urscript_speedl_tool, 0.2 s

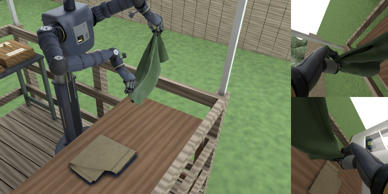R -85 871 1253, -9 98 -19, 90 0 -43, 0, tips 19 53 119, 23 64 127, 4 48 123, -12 49 122, -27 51 109. L 73 645 1539, 17 95 27, -84 0 54, 0, tips 17 -44 122, 21 -59 126, 4 -56 124, -13 -52 122, -28 -54 109. Base. Camera 1224, 1 59 81, 100 -2 0

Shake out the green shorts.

speedl(in_tool([-0.023, -0.043, -0.032, 0.01, -0.01, 0.02]), a=5) # right
rq_move(255) # right
set_thumb([0.000, 0.000, 0.000]) # right
set_index([0.000, 0.000, 0.000]) # right
set_middle([0.000, 0.000, 0.000]) # right
set_ring([0.000, 0.000, 0.000]) # right
set_little([0.000, 0.000, 0.000]) # right
speedl(in_tool([-0.020, 0.037, 0.051, -0.03, 0.11, -0.01]), a=5) # left
rq_move(255) # left
set_thumb([0.000, 0.000, 0.000]) # left
set_index([0.000, 0.000, 0.000]) # left
set_middle([0.000, 0.000, 0.000]) # left
set_ring([0.000, 0.000, 0.000]) # left
set_little([0.000, 0.000, 0.000]) # left
set_base([0.000, 0.000, 0.00])
